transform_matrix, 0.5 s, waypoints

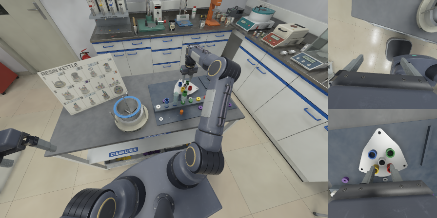R 583 -434 102, 0 0 -100, -14 -99 0, 43. L 271 339 286, 0 0 -100, 0 -100 0, 110. Base. Head -22 55. Camera 39 -27 659, 53 -21 -82, -37 -93 0
right matrix: 0.990 -0.142 0.001 0.583 -0.142 -0.990 0.002 -0.434 0.001 -0.003 -1.000 0.102; gripper: 0.043
left matrix: 1.000 0.000 -0.002 0.271 0.000 -1.000 0.001 0.339 -0.002 -0.001 -1.000 0.286; gripper: 0.110
base: 0.000 0.000 0.000
head: -0.384 0.960

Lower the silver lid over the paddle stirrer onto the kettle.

right matrix: 0.990 -0.142 0.000 0.585 -0.142 -0.990 0.003 -0.433 0.000 -0.003 -1.000 0.077
